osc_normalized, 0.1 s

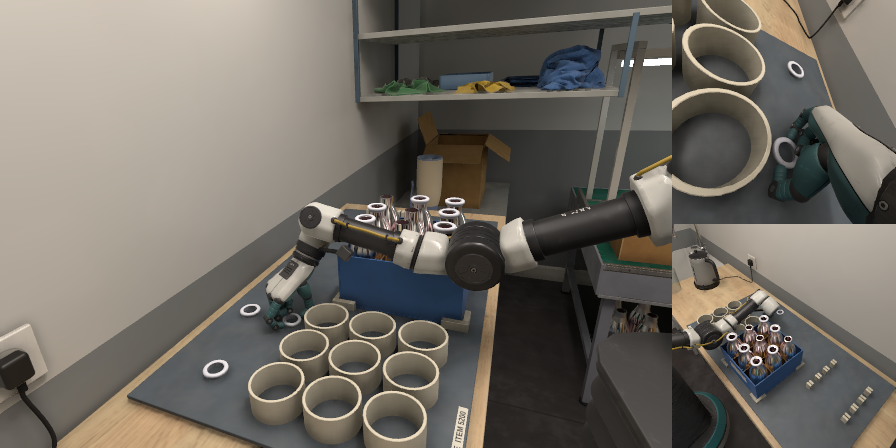R 668 -260 910, 0 0 -100, 66 75 0, 23, tips 16 21 106, 17 73 107, 7 44 69, -10 41 61, -22 40 56. Base. Camera 408 422 1409, 20 -91 -36, -98 -20 -5

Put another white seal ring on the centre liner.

[0.000, 0.000, 0.000, 0.000, 0.000, 0.000, 0.57, 0.000, 0.000, 0.000, 0.000, 0.000, 0.000, 0.000, 0.000, 0.000, 0.000, -0.001, 0.008, 0.000, 0.000, 0.000, 0.000, 0.000, 0.000]
